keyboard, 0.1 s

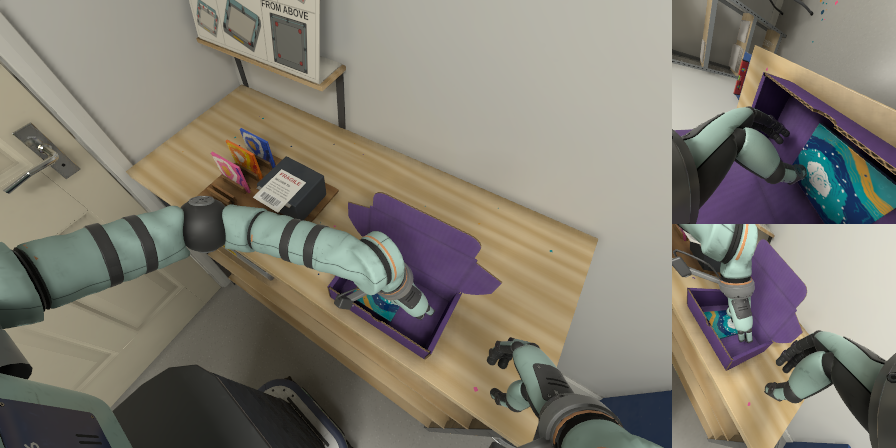R 185 468 54, -14 99 4, 26 0 97, 26, tips 13 20 105, 18 59 105, 3 58 105. L 99 607 209, 1 91 41, -79 -25 56, 44, tips 13 -12 104, 18 -70 107, 4 -67 105. Base. Camera 646, -5 84 54, 100 6 0

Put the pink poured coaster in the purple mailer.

L> a6 r21 w2 k1 q3 l1 x1 index 0 1 1
